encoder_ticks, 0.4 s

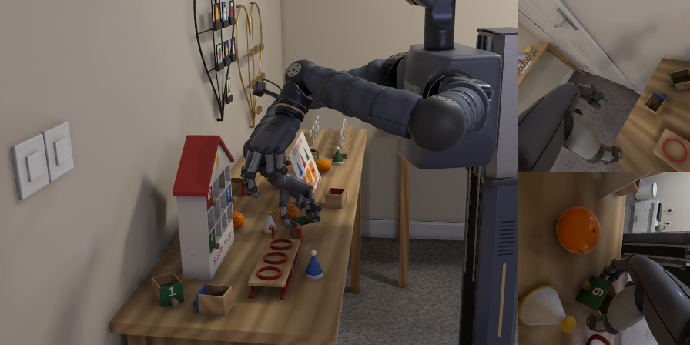R joints 75 29 -98 93 116 -81 -163, 390 -42 34, -9 59 -80, -88 -42 -21, 59, tips 15 9 125, 23 84 126, 6 83 125, -10 41 66, -21 39 59. L joints 100 65 -87 119 63 -103 93, 501 339 268, 0 0 -100, -71 -71 0, 72, tips 15 -3 124, 24 -90 125, 7 -90 125, -10 -40 66, -21 -39 59. Torso joints 643. Base. Camera 593 1575 667, -6 -96 -29, -100 7 -4
2896,2382,935,3106,3369,1123,198,59,15,9,125,23,84,126,6,83,125,-10,41,66,-21,39,59,3187,2786,1064,3402,2760,874,3104,72,15,-3,124,24,-90,125,7,-90,125,-10,-40,66,-21,-39,59,643,0,0,2048

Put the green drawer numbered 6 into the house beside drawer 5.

2894,2381,935,3103,3366,1124,196,46,15,16,125,23,76,126,6,74,125,-10,41,65,-21,39,59,3187,2786,1064,3402,2760,874,3104,72,15,-3,124,24,-90,125,7,-90,125,-10,-40,66,-21,-40,60,643,0,0,2048
